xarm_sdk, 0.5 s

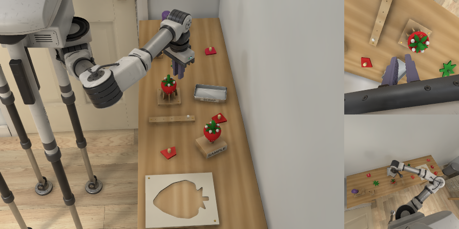R 601 -12 154, -1 1 -100, -68 73 2, 16. Base. Camera 603 -1155 1133, -2 69 -72, 100 2 -1
arm.set_servo_cartesian([601.2, -11.6, 154.0, 179.1, 0.1, -136.9])
arm.set_gripper_position(121)
base.move(0.0, 0.0, 0.0)

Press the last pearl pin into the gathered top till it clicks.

arm.set_servo_cartesian([629.9, -85.4, 72.8, 179.3, -0.3, -150.8])
base.move(0.1, -0.1, 0.0)
